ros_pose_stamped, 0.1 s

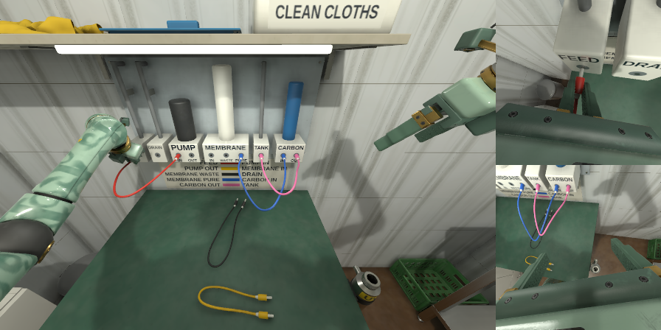R 426 -307 486, 52 20 -83, 34 -94 -1, 110. L 670 442 289, 54 29 -79, -1 -94 -34, 13. Base. Head 0 33. Camera 129 0 619, 84 0 -55, 0 -100 0
right_pose: {position: {x: 0.4265, y: -0.3066, z: 0.4857}, orientation: {x: -0.943, y: -0.163, z: -0.284, w: 0.055}}
right_gripper: {position: 0.1100}
left_pose: {position: {x: 0.6704, y: 0.4425, z: 0.2891}, orientation: {x: -0.944, y: 0.052, z: -0.279, w: 0.167}}
left_gripper: {position: 0.0135}
base: {forward: 0.0000, left: 0.0000, turn_left: 0.000}
head: {pan: 0.000, tilt: 0.577}

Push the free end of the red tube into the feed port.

right_pose: {position: {x: 0.4266, y: -0.3067, z: 0.4856}, orientation: {x: -0.943, y: -0.163, z: -0.284, w: 0.055}}
left_pose: {position: {x: 0.6758, y: 0.4434, z: 0.2875}, orientation: {x: -0.944, y: 0.053, z: -0.280, w: 0.166}}
left_gripper: {position: 0.0000}
base: {forward: 0.0001, left: 0.0000, turn_left: 0.000}
